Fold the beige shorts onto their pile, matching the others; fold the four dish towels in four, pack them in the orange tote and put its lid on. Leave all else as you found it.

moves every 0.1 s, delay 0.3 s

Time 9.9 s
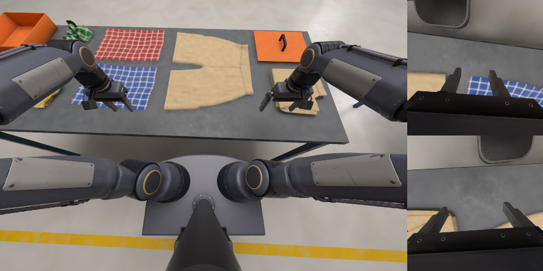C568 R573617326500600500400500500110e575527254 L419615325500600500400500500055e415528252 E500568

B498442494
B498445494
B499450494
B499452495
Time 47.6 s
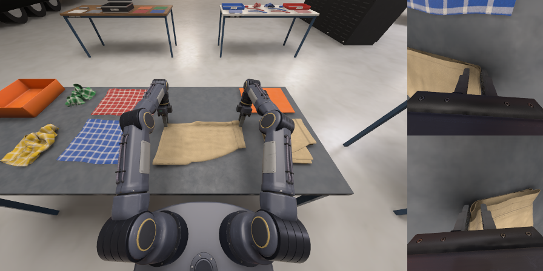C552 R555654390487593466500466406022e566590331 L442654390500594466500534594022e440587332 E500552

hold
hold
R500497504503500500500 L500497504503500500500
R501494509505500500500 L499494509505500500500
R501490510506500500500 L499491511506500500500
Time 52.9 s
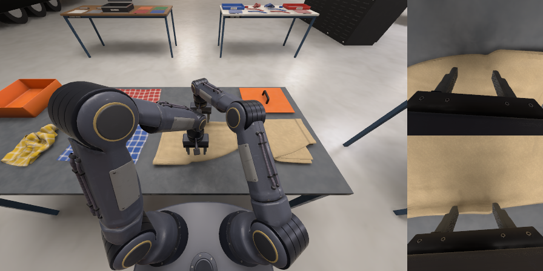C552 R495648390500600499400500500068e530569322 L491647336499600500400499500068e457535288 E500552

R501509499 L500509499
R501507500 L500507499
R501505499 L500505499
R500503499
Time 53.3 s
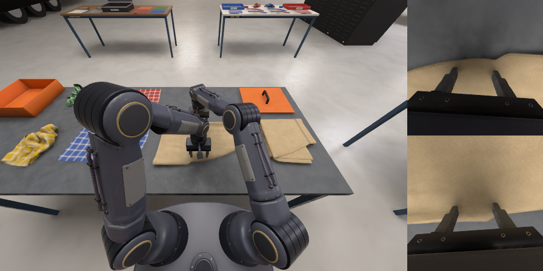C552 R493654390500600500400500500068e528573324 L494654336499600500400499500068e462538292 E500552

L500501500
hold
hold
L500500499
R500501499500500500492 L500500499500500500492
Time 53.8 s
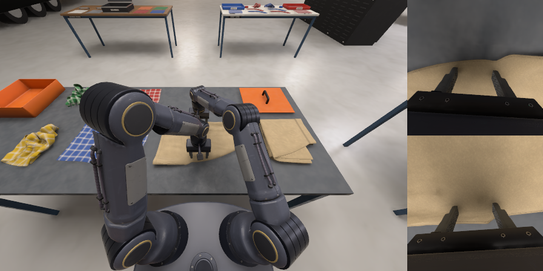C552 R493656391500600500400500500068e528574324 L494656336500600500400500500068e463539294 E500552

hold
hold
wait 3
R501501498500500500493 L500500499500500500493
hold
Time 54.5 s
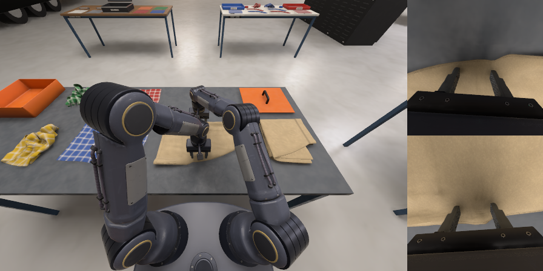C552 R493656391500600500400500500060e528574324 L494656336500600500400500500060e463539294 E500552

hold
R500501499
R500501499500500500493 L500500499500500500493
hold
hold
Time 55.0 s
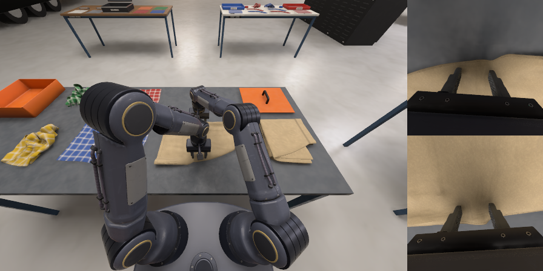C552 R493656390500600500400500500053e528574324 L494656336500600500400500500054e463539294 E500552

hold
R500501499500500500493 L500501499500500500493
hold
hold
hold
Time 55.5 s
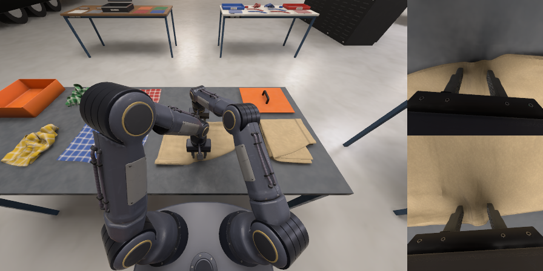C552 R493656391500600500400500500047e528574324 L494656336500600500400500500047e463539294 E500552

R501501498500500500493 L500500499500500500493
hold
hold
R500501499
R500501499500500500493 L500501499500500500493
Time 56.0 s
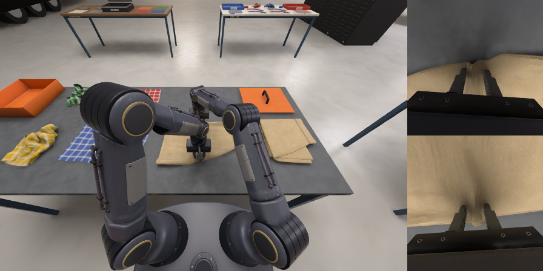C552 R493656391500600500400500500034e528574324 L494656336500600500400500500034e463539294 E500552

hold
hold
hold
R500502499500500500492 L500501500500500500492
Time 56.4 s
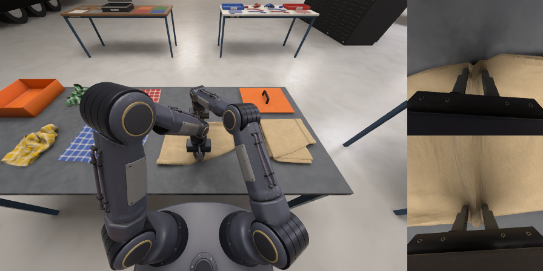C552 R493656391500600500400500500027e528573324 L494656336500600500400500500027e463539294 E500552

hold
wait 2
R500502498500500500493 L500501499500500500493
hold
hold
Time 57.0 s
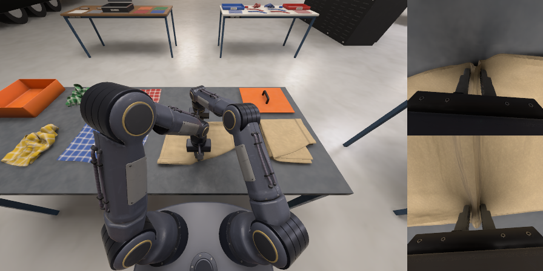C552 R493656391500600501400500500020e528573324 L494656336500600500400500500020e463539294 E500552

L499501499
R501502499499500500493 L499501499500500500493
R501502499499500500493 L499501499500500500493
R500503499500500500495 L499501499500500500494
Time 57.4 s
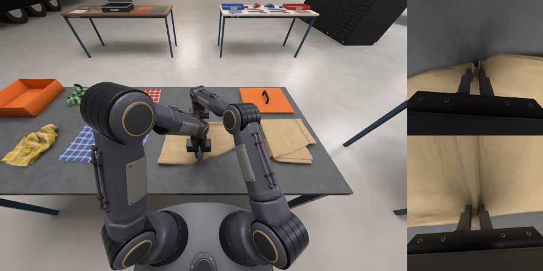C552 R493656391500600501400500500015e528573324 L494656336500600500400500500015e463539294 E500552

R500503499500500500495 L499501499500500500494
R501503499500500500495 L499502499500500500495
L499502499500500501495
L499501499500500501495
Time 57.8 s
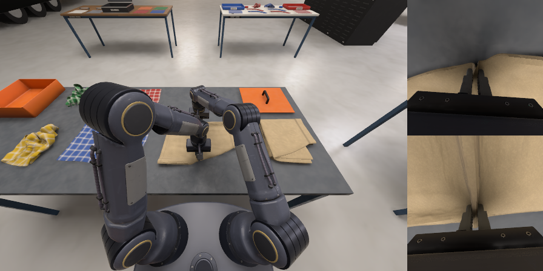C552 R493656391500600500400500500009e528574324 L494656336500600500400500500009e462539294 E500552

hold
hold
hold
hold
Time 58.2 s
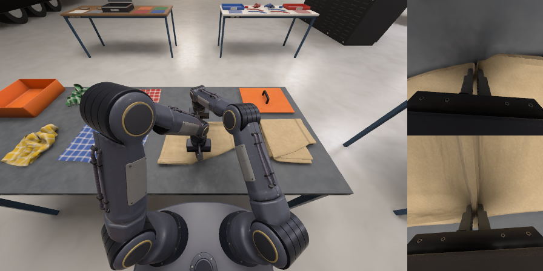C552 R493656391500600500400500500009e529574324 L494656336500600500400500500007e463539294 E500552

R500497499 L500495498
R500490498 L500488498
R501484498 L500483498
R501481497 L500482497
R501481497 L500481497
R500480497 L500480497
R501479497500502500500 L499479496500502499500
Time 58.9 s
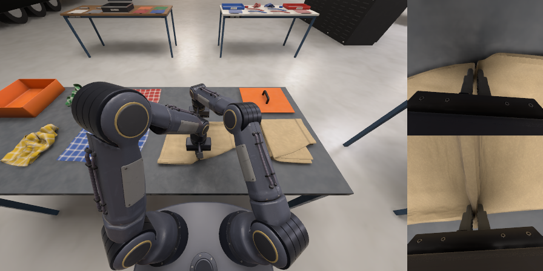C552 R494652390500600500400500500008e529572323 L494652336499600500400499500007e461538291 E500552

R502479496500504500500 L499479496500504499500
R503478496500505499500 L498479496500505500500
R503477495500505500500 L498477496500505500500
R504476494500505500500 L496476495499505500500
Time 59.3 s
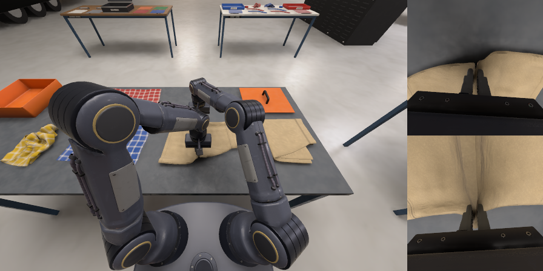C552 R494644389500600500400500501008e530568321 L493644335500600500400500501007e457535287 E500552

R505476494500505500500 L495476494500505500500
R505475493500505500500 L495475494500505500500
R506474493500505500500 L495475493500505501500
R507473493500505500500 L494473494500505501500
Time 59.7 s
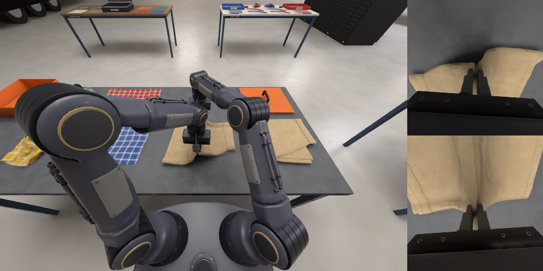C552 R495635388500600500400500508008e531564319 L492635334500600500400500508007e452532282 E500552

R507474493500504500500 L494475494500505500500
R505483494500503500500 L496483496
R502493497 L498493497
hold
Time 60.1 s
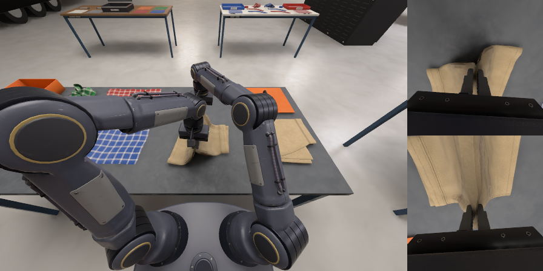C552 R497625385500600500401500515008e533559315 L490624331500600500401500515007e446531276 E500552

hold
hold
hold
hold
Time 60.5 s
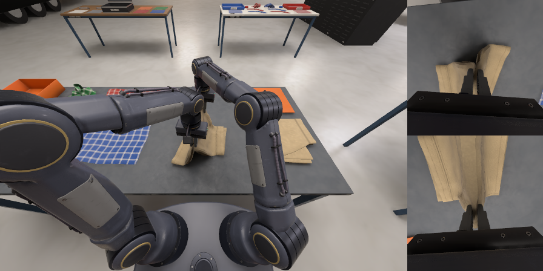C552 R498621384500600500402500517008e533557314 L489620331500600500401500517007e444530274 E500552

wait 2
R505488496500505500500 L495489497500505500500
R509478492500510500500 L490479495500510500500
R510472489500513500500 L488473494500513500500
R510474488500513500500 L489475494500513500500
R511476489500512500500 L489476496500512500500
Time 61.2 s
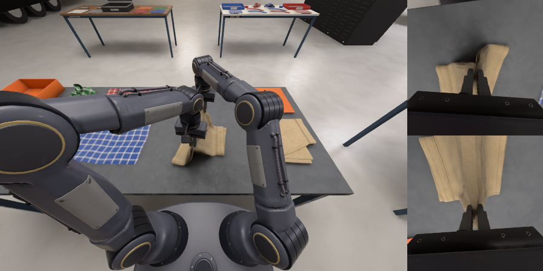C552 R500618383500600500402500522008e534556313 L487618330500600500402500521007e443530273 E500552

R511476488500512499500 L489477496500512501500
R511477487500512499500 L490478497500512501500
R511478487500512500500 L491479497500512500500
R512479486500512500500 L492479497500512500500
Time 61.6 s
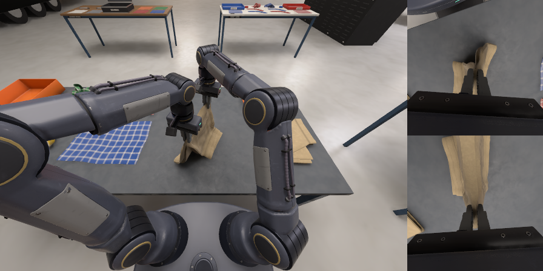C552 R504608379500600500408500538008e537550308 L483607329500600500408500538007e437529269 E500552

R511480486500512500500 L493480498500512500500
R511480485500513500500 L493481499500513500500
R512482484500514500500 L493482499500513500500
R512482484500513500500 L494482500500513501500
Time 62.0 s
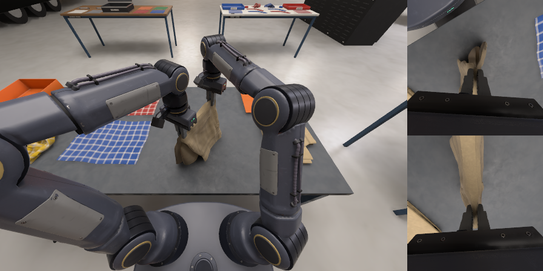C552 R508599374500600500416500554008e540545303 L479599328500600500416500554007e433529266 E500552

R513482483500513500500 L494482500500513501500
R513482483500513500500 L495483501500513500500
R513483482500514500500 L495484501500514500500
R512484482500513500500 L495485501500514500500
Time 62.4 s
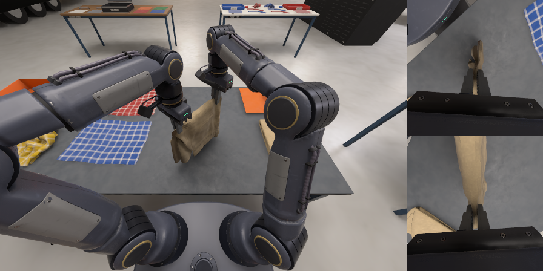C552 R513592368500600500427500568008e543540297 L476592328500600500427500568007e431530264 E500552

R511486482500513500500 L496486501500513500500
R511488482500513500500 L496488501500513500500
R510489482500513500500 L498489502501513500500
R509490482500513500500 L498491502500513500500
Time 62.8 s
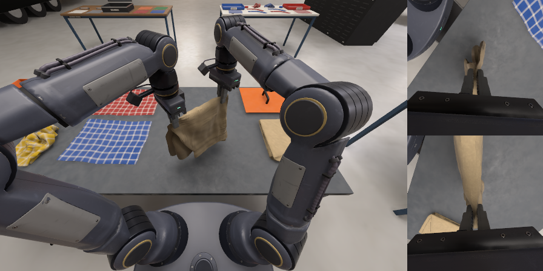C552 R518585361500600500441500581008e547536290 L474585329500600500442500581007e430530264 E500552

R508492482499514500500 L499492503500513500500
R507492482499514500500 L499493504500513500500
R507493482500514500500 L499492505500514500500
R506493482500513499500 L500493506500514500500
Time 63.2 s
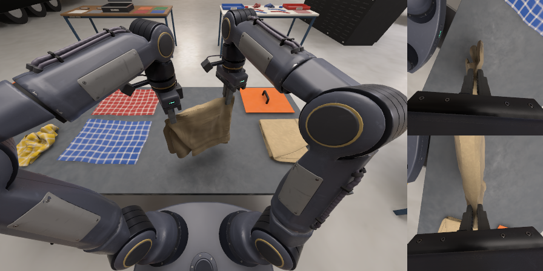C552 R522581354500600500457500590008e551533283 L473581330500600500458500591007e430530265 E500552

R506493482500513500500 L500494506501513500500
R505494482500514500500 L499495507501513500500
R505495482500514500500 L499495508500514500500
R504496481500514500500 L500497509500514500500
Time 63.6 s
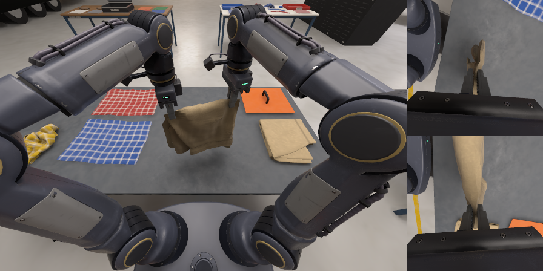C552 R524579347500600500476501597008e555531276 L473579333500600500476500597007e431530267 E500552

R504497483500513500500 L500498508500513500500
R502498488500508500500 L500498504500508500500
R501499495
hold
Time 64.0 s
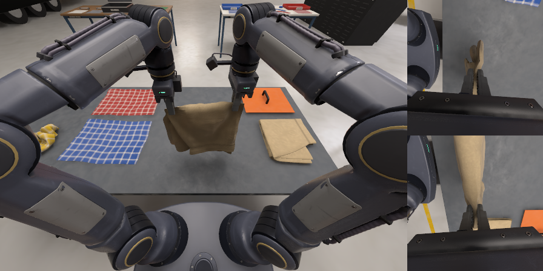C552 R526577340500600500495500600008e559529270 L472578337500600500495500600007e433530269 E500552

hold
L500499499
B500499500
B498494500
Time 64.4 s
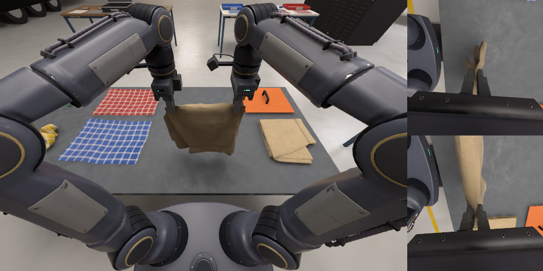C552 R527577338500600500500500600008e560529268 L472577338500600500500500600007e434530271 E500552

B495487500
B492480500
B490473500
B488466500
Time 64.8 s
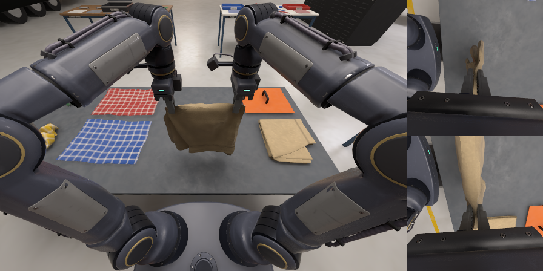C552 R527577338500600500500500600008e560529268 L473577338500600500500500600007e434530271 E500552

B486460501
B483453501
B482449500
B480444500
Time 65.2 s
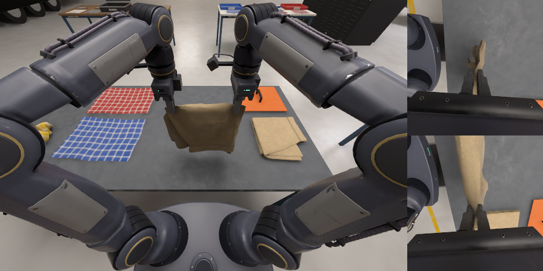C552 R527577338500600500500500600008e559529269 L473577338500600500500500600007e432530271 E500552

B478439500
B477435501
B476433500
B475431501
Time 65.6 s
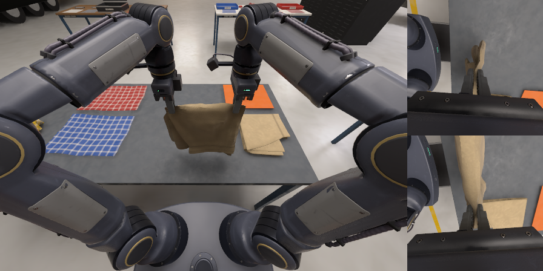C552 R527577338500600500500500600008e558529269 L473577338500600500500500600007e431530272 E500552

B475429500
B475429500
B474428500
B475431501
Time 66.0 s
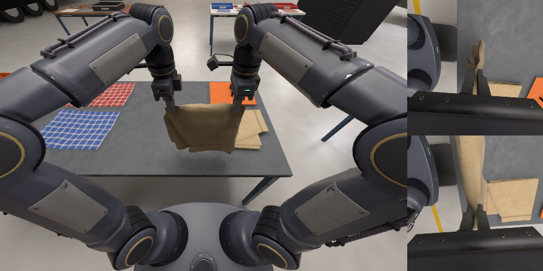C552 R526577338500600500500500600008e557529269 L472577338500600500500500600007e430530272 E500552

B475430501
B476433501
B477436500
B479441500
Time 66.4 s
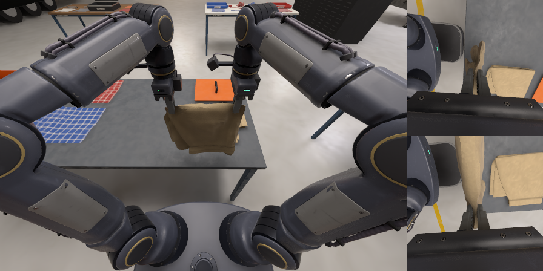C552 R527577338500600500500500600008e557529269 L472577338500600500500500600007e430530272 E500552

B481446500
B482451501
B484456501
B486461500
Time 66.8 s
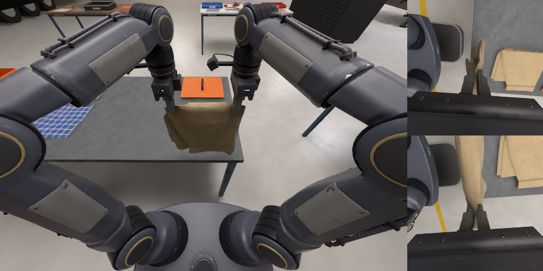C552 R526577338500600500500500600008e557529269 L472577338500600500500500600007e430530272 E500552

B489469500
B491476500
B494483500
B497490500
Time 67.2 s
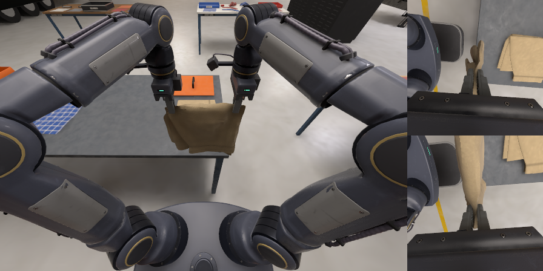C552 R526577338500600500500500600008e558529269 L472577338500600500500500600007e431530272 E500552

B499495501
B500495505
B500491511
B500484518
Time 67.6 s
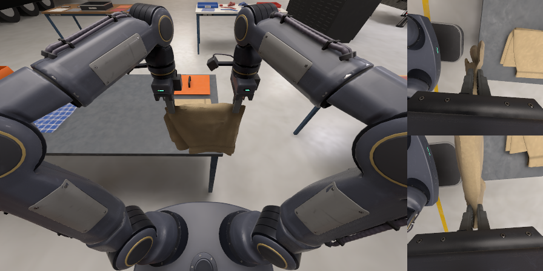C552 R526577338500600500500500600008e559529268 L472577338500600500500500600007e433530271 E500552

B500478524
B500471531
B501466537
B501461543
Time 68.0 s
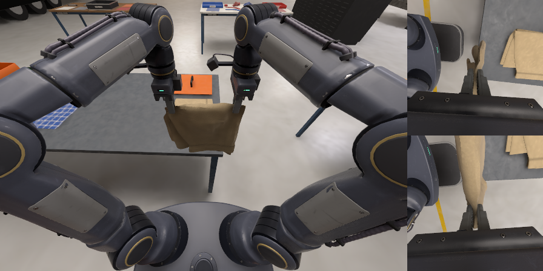C552 R527577338500600500500500600008e560529268 L473577338500600500500500600007e433530271 E500552

B502456548
B502450555
B503446560
B503441565
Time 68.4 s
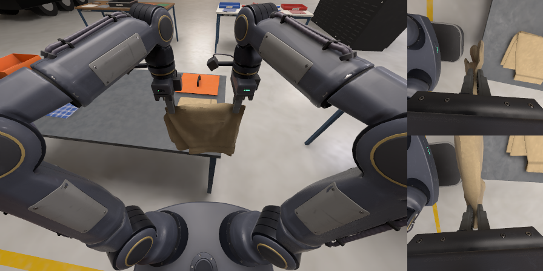C552 R527577338500600500500500600008e559529267 L473577338500600500500500600007e432530272 E500552

B503439567
B503435572
B504433575
B504429579
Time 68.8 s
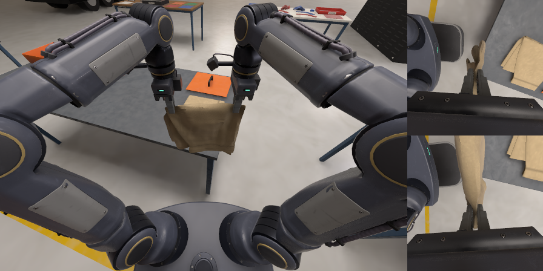C552 R527577338500600500500500600008e558529267 L472577338500600500500500600007e431530273 E500552

R502499499500500500500 B505428580
B505424584
B505422586
B505424584
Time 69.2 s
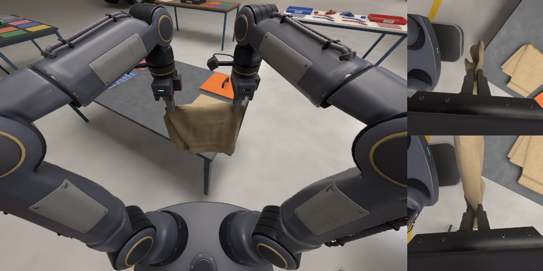C552 R527577338500600500500500600008e557529267 L472577338500600500500500600007e431530273 E500552

B506421587
B506422587
B505422586
B505424583
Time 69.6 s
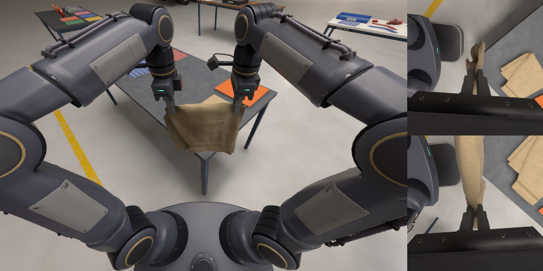C552 R527577338500600500500500600008e557529267 L472577338500600500500500600007e431530273 E500552

B505425582
B505428580
B504432577
B503434573
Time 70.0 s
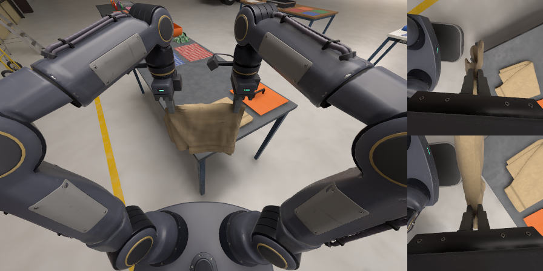C552 R527577338500600500500500600008e557529267 L472577338500600500500500600007e431530273 E500552

B503439567
B503442564
B503446561
B502449556
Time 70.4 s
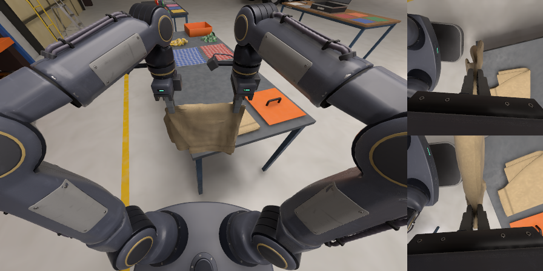C552 R527577338500600500500500600008e557529267 L472577338500600500500500600007e431530273 E500552

B502454550
R500499498 B501461543
B501466538
B500472531
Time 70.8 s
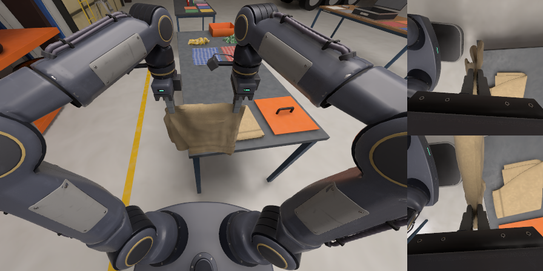C552 R527577338500600500500500600008e558529267 L472577338500600500500500600007e432530272 E500552

B500476526
B500483519
B500489512
B500495505
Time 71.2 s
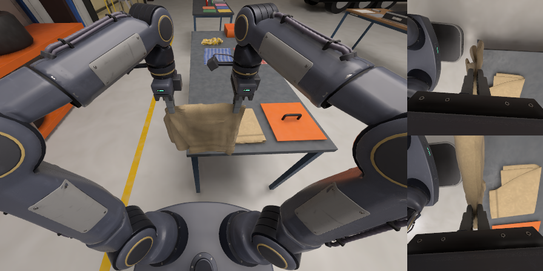C552 R527577338500600500500500600008e559529267 L472577338500600500500500600007e432530271 E500552

B502494501
B507485500
B513473500
B518461500
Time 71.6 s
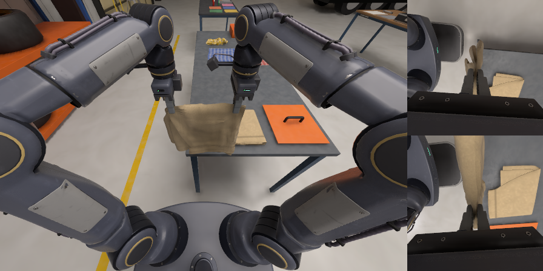C552 R527577338500600500500500600008e560529268 L472577338500600500500500600006e433530271 E500552

B521453500
B524446501
B526442501
B527440500
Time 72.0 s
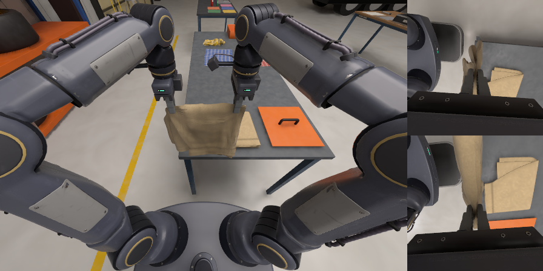C552 R527577338500600500500500600008e558529267 L473577338500600500500500600006e432530270 E500552

B527440500
B525444500
B523449500
B519458500
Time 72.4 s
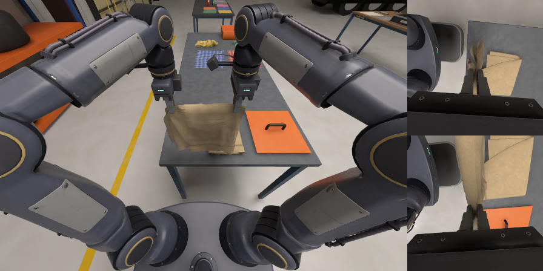C552 R527577338500600500500500600008e557529267 L472577338500600500500500600006e430530269 E500552

B515467500
B509479500
hold
hold
